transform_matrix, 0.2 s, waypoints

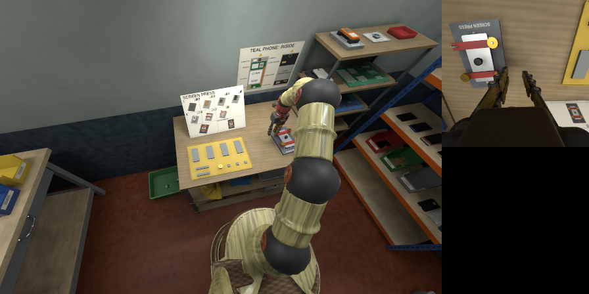R 671 -235 101, 0 0 -100, -16 99 0, 34. Base. Camera 49 179 967, 53 -6 -85, -11 -99 0
matrix: -0.987 -0.162 0.005 0.671 -0.162 0.987 0.000 -0.235 -0.005 -0.001 -1.000 0.101; gripper: 0.034
base: 0.000 0.000 0.000

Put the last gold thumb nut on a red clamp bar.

matrix: -0.904 -0.428 -0.005 0.646 -0.428 0.904 0.001 -0.183 0.004 0.003 -1.000 0.102
base: 0.000 0.000 0.001
